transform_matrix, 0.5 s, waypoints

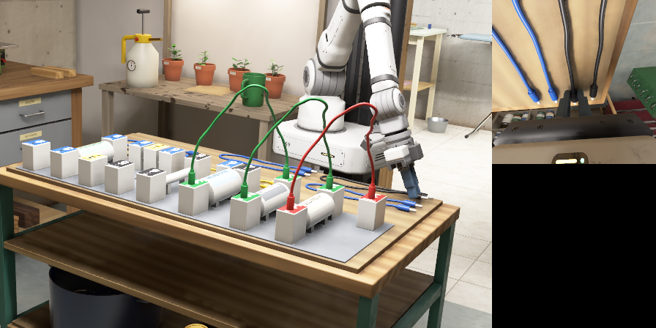R 343 490 896, -7 41 -91, -99 -17 0, 13. Base. Camera 1876 1263 1424, -73 -63 -28, -66 75 6
matrix: 0.150 -0.986 -0.071 0.343 -0.899 -0.166 0.406 0.490 -0.412 0.003 -0.911 0.896; gripper: 0.013
base: 0.000 0.000 0.000

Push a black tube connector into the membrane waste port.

matrix: 0.375 -0.927 -0.023 0.334 -0.892 -0.367 0.264 0.424 -0.254 -0.078 -0.964 0.964; gripper: 0.000
